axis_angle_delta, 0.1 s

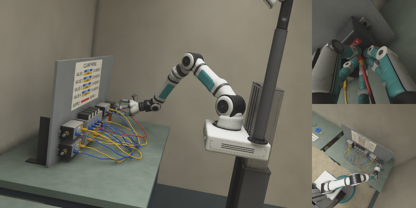R 710 -381 101, 95 6 -31, -31 13 -94, 9, tips 0 -22 143, 12 -6 147, 7 5 146, -6 6 146, -13 -4 147. Base. Camera 285 1620 565, 9 -98 -19, -98 -12 15

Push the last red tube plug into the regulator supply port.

position: 0.2 0.0 -0.1; rotation: 0.28 0.95 0.11 0.3; gripper: 0.8; thumb: 0.0 0.0 0.0; index: -0.2 0.1 -0.2; middle: -0.1 -0.1 -0.2; ring: 0.1 -0.2 -0.2; little: 0.2 0.1 -0.2
base: 0.0 0.0 0.0
